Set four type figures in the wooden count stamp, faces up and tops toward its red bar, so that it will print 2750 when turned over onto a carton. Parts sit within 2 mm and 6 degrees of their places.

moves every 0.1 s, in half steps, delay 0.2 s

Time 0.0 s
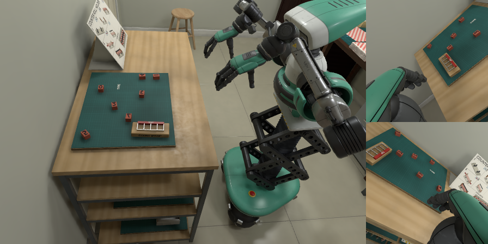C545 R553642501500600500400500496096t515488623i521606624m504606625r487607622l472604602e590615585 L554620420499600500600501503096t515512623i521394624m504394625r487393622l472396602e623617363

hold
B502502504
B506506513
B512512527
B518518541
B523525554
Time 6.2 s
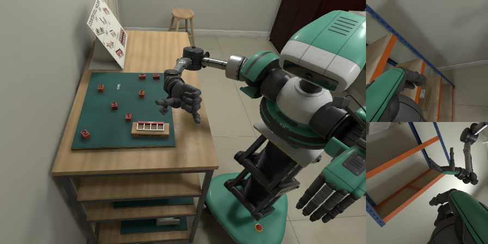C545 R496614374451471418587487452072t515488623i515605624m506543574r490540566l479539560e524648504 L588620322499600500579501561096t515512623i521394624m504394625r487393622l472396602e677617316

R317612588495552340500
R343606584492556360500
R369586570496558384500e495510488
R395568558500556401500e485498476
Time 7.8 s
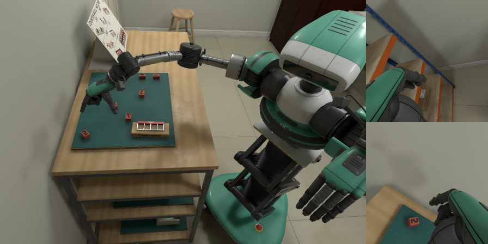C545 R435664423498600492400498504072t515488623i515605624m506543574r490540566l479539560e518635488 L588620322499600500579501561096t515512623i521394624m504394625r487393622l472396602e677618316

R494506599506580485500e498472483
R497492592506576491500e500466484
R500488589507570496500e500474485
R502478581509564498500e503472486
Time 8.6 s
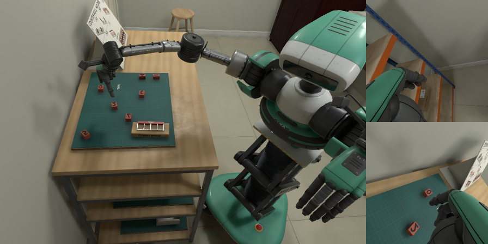C545 R434661458503600497449504586072t515488623i515605624m506543574r490540566l479539560e518624484 L588620322499600500579501561096t515512623i521394624m504394625r487393622l472396602e677617316

R506484533505526503500e501490494
R505486522503518503500
R503492513502510500500
R502498507
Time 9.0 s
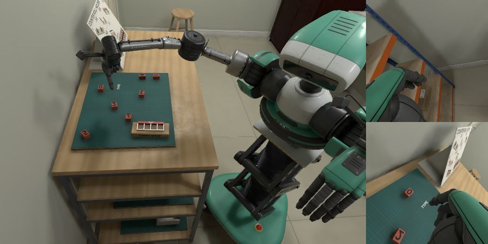C545 R435657466500600500467500595072t515488623i515605624m506543574r490540566l479539560e519622483 L588620322499600500579501561096t515512623i521394624m504394625r487393622l472396602e677617316

hold
hold
hold
hold
R500518500t500504501i500490502
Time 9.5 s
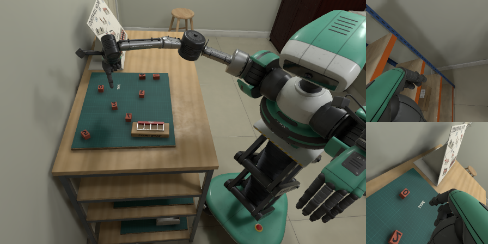C545 R436657466500600500468500595072t515488623i515605624m506543574r490540566l479539560e519622483 L588620322499600500579501561096t515512623i521394624m504394625r487393622l472396602e677617316

R500542500t500510502i500484502
R500578500t500511501i500484501
R500598500t500513500i500488500
R500596502t500510500i500489500e497532514
R500578502t500511500i500490500e498522508
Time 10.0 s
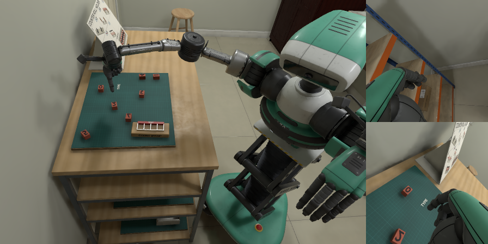C545 R436668466500600500468500595053t515498625i515589625m506543574r490540566l479539560e518627486 L588620322499600500579501561096t515512623i521394624m504394625r487393622l472396602e677617316

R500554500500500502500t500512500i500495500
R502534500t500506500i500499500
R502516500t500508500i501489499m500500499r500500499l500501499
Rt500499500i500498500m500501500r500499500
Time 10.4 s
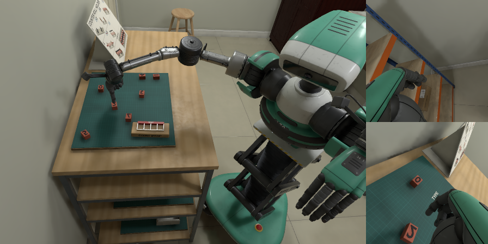C545 R436683466500600500468500595035t515512625i515579625m506543574r490540566l479539560e518631487 L588620322499600500579501561096t515512623i521394624m504394625r487393622l472396602e677617316

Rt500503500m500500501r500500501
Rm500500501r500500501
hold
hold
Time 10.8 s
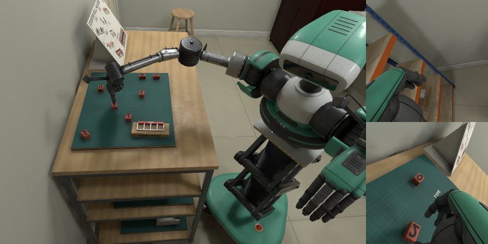C545 R436684466500600500468500595031t515514625i515576625m506544575r490540566l478539559e518631487 L588620322499600500579501561096t515512623i521394624m504394625r487393622l472396602e677617316

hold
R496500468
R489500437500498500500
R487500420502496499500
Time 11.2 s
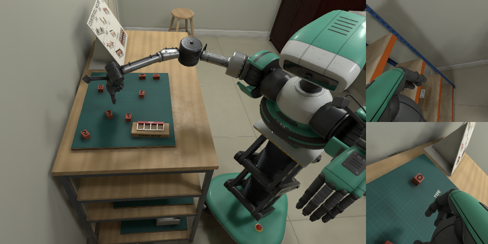C545 R436684466500600500468500595029t515516625i515577626m506544575r490540566l478539559e517631485 L588620322499600500579501561096t515512623i521394624m504394625r487393622l472396602e677617316

R490498434502496500500
R494498459
R497498487
R500500500
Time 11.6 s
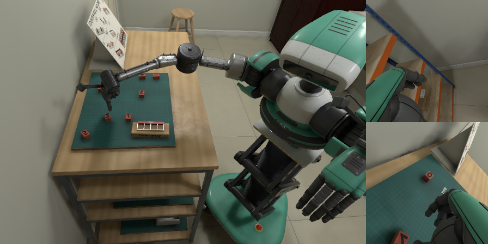C545 R433684451500600501466499594029t515516625i515577626m506544575r490540566l478539559e516632472 L588620321499600500579501561096t515512623i521394624m504394625r487393622l472396602e677617316

hold
hold
R500500494500498500500
R499500487
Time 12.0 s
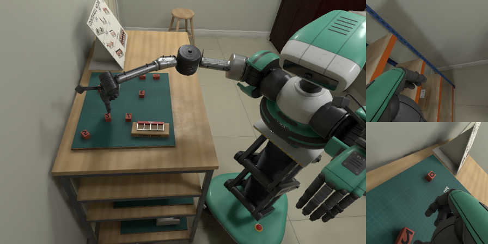C545 R433684451500600500466500594029t515516625i515577626m506544575r490540566l478539559e516632472 L588620322499600500579501561096t515512623i521394624m504394625r487393622l472396602e677617316

R499510481500498498500
R497520479500496498500
R498532483
R499538487t500503500i500497500
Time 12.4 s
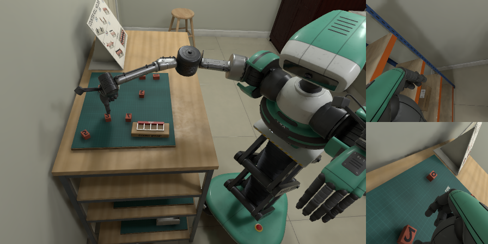C545 R433685449501600500465500594029t515516625i515577626m506544575r490540566l478539559e516634468 L588620322499600500579501561096t515512623i521394624m504394625r487393622l472396602e677617316

R499534496t500506500i500495500
R500526498i500495500
R500516500t500505500i500495500
R500510500t500505500i500495500
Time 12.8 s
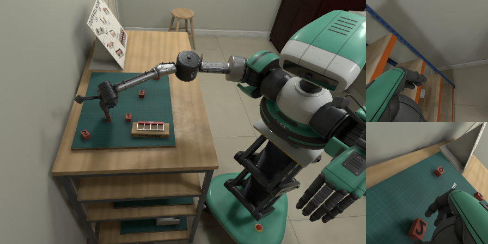C545 R433693446501600501464500593023t515520625i515573626m506544575r490540566l478539559e515637466 L588620322499600500579501561096t515512623i521394624m504394625r487393622l472396602e677617316

Ri500495500
Rt500505500i500495500
Rt500503499i500497499m500500499r500500499
Rt500507498i501492498m500500498r500500498l501500499
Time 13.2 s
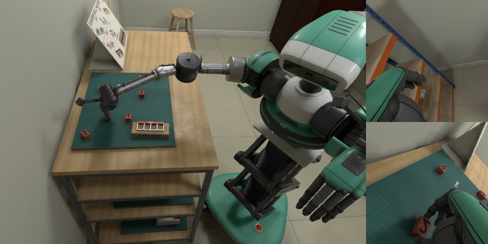C545 R433694446501600500463500593018t515524625i515570626m506544575r490540566l478539559e515637466 L588620322499600500579501561096t515512623i521394624m504394625r487393622l472396602e677617316

Rt500511497i501488497m500500497r500500497l501500497
R500494500m500500497r500500497
R502482500t501512497m500500497r500500497
R504462499m500500497r500500497l500500498
R506440500500498500500m500500497r500500497l500500498e501468513
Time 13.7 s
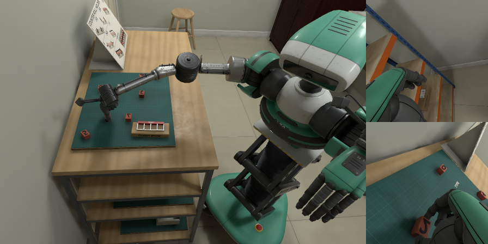C545 R433694446501600500464500593017t515524624i515568625m506544571r490540563l479540557e515637466 L588620322499600500579501561096t515512623i521394624m504394625r487393622l472396602e677617316

R522430495500492500500t501511498i502488497m500500497r500500497l500501498e503456538
R548436489500480500500
R570448485500470500500m500500497r500501497l500501498
R579464483498454500500
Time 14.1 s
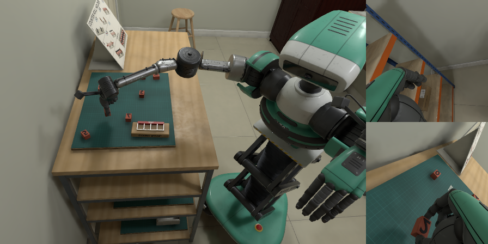C545 R435682446500600501460500592016t515525624i515569625m506544568r490540560l479540554e516629474 L588620322499600500579501561096t515512623i521394624m504394625r487393622l472396602e677617316

R581480481498440500500
R577494482500428498500m500501497r500501498l500501498
R568498484500424498500e529510588
R559500486500424498500e531514580
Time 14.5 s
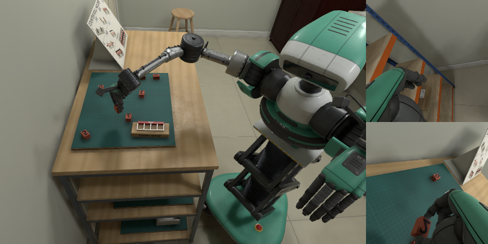C545 R451676442499600500432499573017t515524624i516568625m506544565r490541558l478541552e521628495 L588620322499600500579501561096t515512623i521394624m504394625r487393622l472396602e677617316

R553498486500424500500r499502499e535518575
R550502490500422500500e536528571
R546500489500422500500e537528565
R544500490500422500500
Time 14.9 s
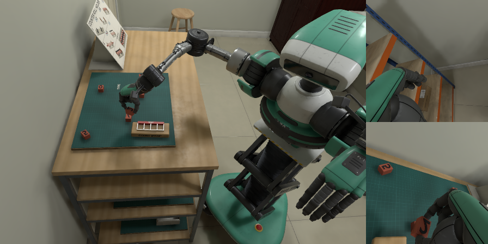C545 R463676439499600501404499528017t515524624i516568625m506545563r490542556l478542551e528631510 L588620322499600500579501561096t515512623i521394624m504394625r487393622l472396602e677617316

R542498490498422500500
R541500492498422500500
R541502492500422500500
R539502491500422500500
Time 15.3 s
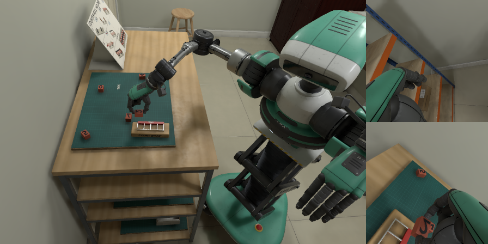C545 R471676437499600500403499474017t515524624i516568625m506545563r490543556l478542551e536637521 L588620322499600500579501561096t515512623i521394624m504394625r487393622l472396602e677617316

R540502489500422500500
R540504489498422500500
R541504492499422498500
R541508492500424498500
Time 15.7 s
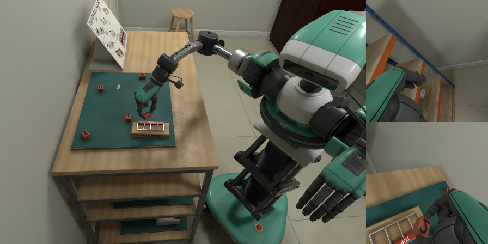C545 R480676435498600500431499428017t515524624i516568625m506545563r490543556l478542551e540640526 L588620322499600500579501561096t515512623i521394624m504394625r487393622l472396602e677617316

R544510490500424500500
R540516489500430500500
R533520492500440500500
R520524495500458498500
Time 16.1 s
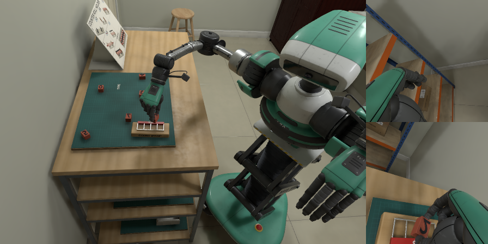C545 R489678433498600499482498402017t515524624i516568625m506545563r490543556l478542551e540640526 L588620322499600500579501561096t515512623i521394624m504394625r487393622l472396602e677617316

R509522498500474498500
R502516500500486500500
hold
R500500502500500500500
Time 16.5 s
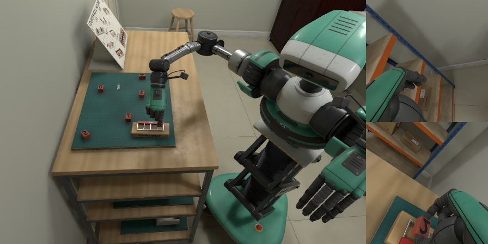C545 R492682432499600499504499400017t515524624i516568625m506545563r490543556l478542551e538639524 L588620322499600500579501561096t515512623i521394624m504394625r487393622l472396602e677617316

hold
R500498500
R500500500t502512497i501489497
R502506500500500498500
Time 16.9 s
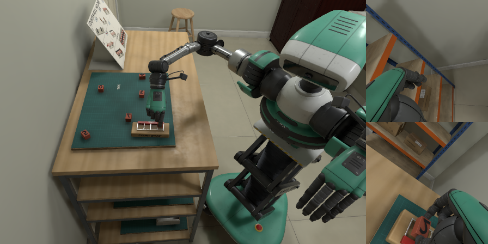C545 R492683432499600499505499400017t515524624i516568625m506545563r490543556l478542551e538639524 L588620322499600500579501561096t515512623i521394624m504394625r487393622l472396602e677617316

R503510503502502499500
R504512501502502499500
R502512500
R500512500
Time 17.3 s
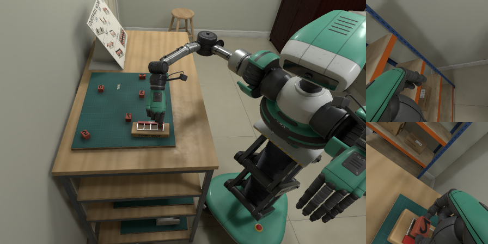C545 R492684432500600500504500400017t516525624i515569625m506545563r490543556l478542551e538639524 L588620322499600500579501561096t515512623i521394624m504394625r487393622l472396602e677617316

R500512500
R500512500
R502512500
R500508500
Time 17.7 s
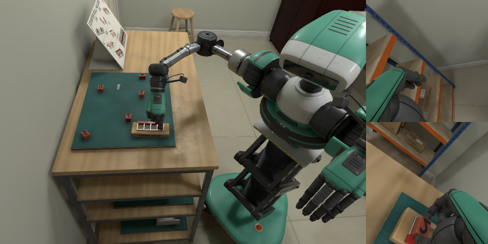C545 R492687432500600500504500400017t516525624i515569625m506545563r490543556l478542551e538639524 L588620322499600500579501561096t515512623i521394624m504394625r487393622l472396602e677617316

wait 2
R502502500t501509498i501492498
Rt500503500i500497500
Rt500499500i500501500
R500500500t500499500i500501500
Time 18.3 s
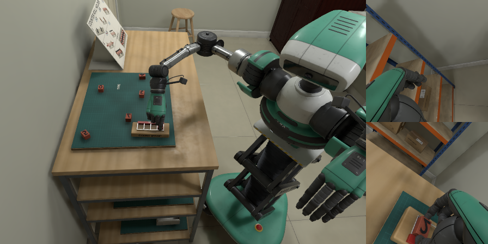C545 R492688432500600500504500400019t515523624i515570625m506545563r490543556l478542551e538640524 L588620322499600500579501561096t515512623i521394624m504394625r487393622l472396602e677617316

Rt500498500i500502500
R500496500t500498500i500502500
R500488500t500494500i500506500m500500502r500499501l500499501
R498476501t500494500m500499506r500499502
R492458508500504500500r500498506l501498505
R479444517500510500500t500501500i501500500m500499509r500498509l501498508
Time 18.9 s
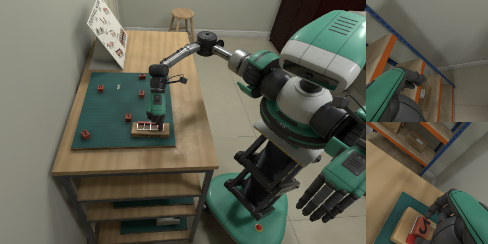C545 R492685433500600500504500400027t515518624i515576625m506544566r490542557l478541552e538639524 L588620322499600500579501561096t515512623i521394624m504394625r487393622l472396602e677617316

R453450540501520502500t501507500i501494500m500500506l501499506
R425466560501530504500t500503500i500498500m500500505l500500504
R409482574501540504500t500503500i500498500l500500501
R407492576501546504500t500499500r500500501
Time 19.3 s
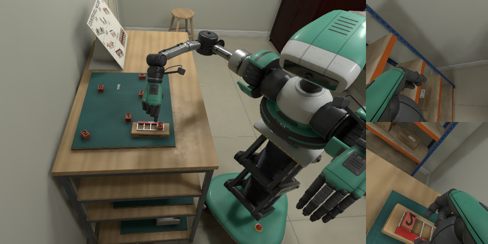C545 R484677439499600500491500400021t515521624i516572625m506544573r490540565l479539559e539639525 L588620322499600500579501561096t515512623i521394624m504394625r487393622l472396602e677617316

R411498575502548507500
R412500571502550507500
R414500571504552507500
R415500569504554507500
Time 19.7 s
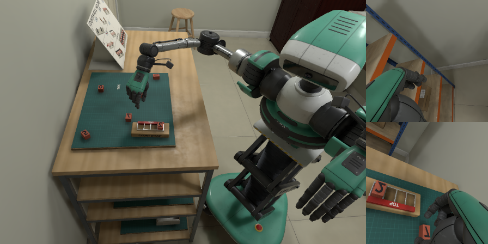C545 R463676456496600502455500411022t515521624i515573625m506543574r490540566l478539559e541639526 L588620322499600500579501561096t515512623i521394624m504394625r487393622l472396602e677617316

R415500569504554507500
R413500567505554505500
R413500567507554506500
R411500566507552506500
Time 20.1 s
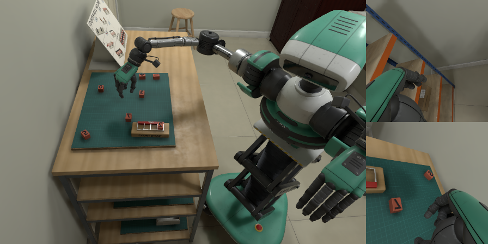C545 R446676470494600507426501433022t515521624i515573625m506543574r490540566l478539559e539639525 L588620322499600500579501561096t515512623i521394624m504394625r487393622l472396602e677617316

R411500568507550506500
R408502570507550504500e460482455
R407506574507546504500e455480441
R408508572507542504500e449480425
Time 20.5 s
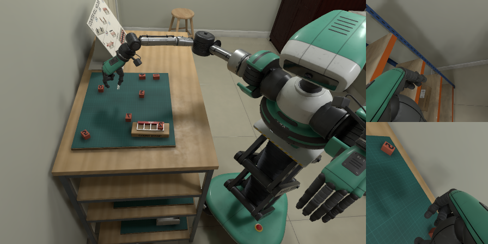C545 R430676483496599512409501459022t515521624i515573625m506543574r490540566l478539559e532637517 L588620322499600500579501561096t515512623i521394624m504394625r487393622l472396602e677617316

R423524559505534503500e455492425
R442530541505524503500
R469532523505514503500
R487528509503506503500
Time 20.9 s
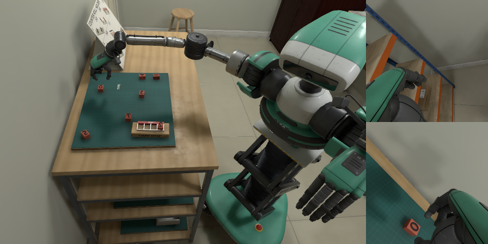C545 R415680495498599516402501482022t515521624i515573625m506543574r490540566l478539559e523635503 L588620322499600500579501561096t515512623i521394624m504394625r487393622l472396602e677617316

R498518501
hold
R500500500500500500500
R500500500
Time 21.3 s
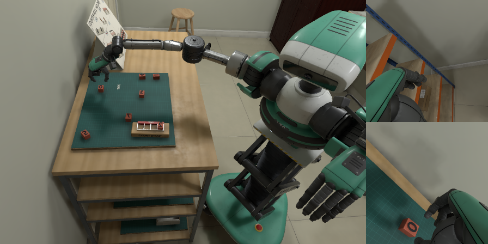C545 R413684496497598517401500485022t515521624i515573625m506543574r490540566l478539559e522636501 L588620322499600500579501561096t515512623i521394624m504394625r487393622l472396602e677617316

hold
R500506498
R499514498
R497526497
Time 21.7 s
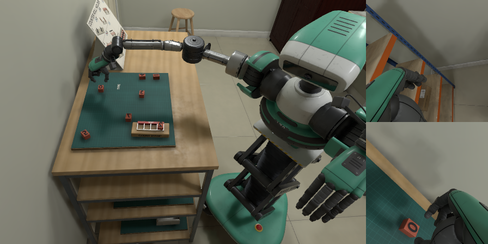C545 R413685496498598517401500485022t515521624i515573625m506543574r490540566l478539559e522636501 L588620322499600500579501561096t515512623i521394624m504394625r487393622l472396602e677617316

R497534497
R499534498t500505500i500496500
R500528498
R502520499i500496500
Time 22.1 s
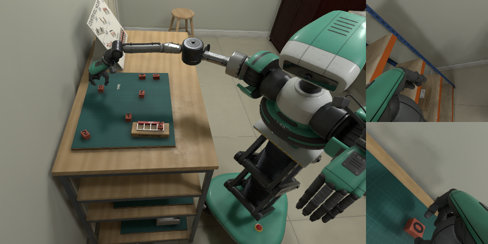C545 R413691496498598517401500485021t515521624i515572625m506543574r490540566l478539559e521638500 L588620322499600500579501561096t515512623i521394624m504394625r487393622l472396602e677617316

R500512500t500504500i500496500
R500506500t500504500i500496500
Ri500496500
Rt500504500i500495500
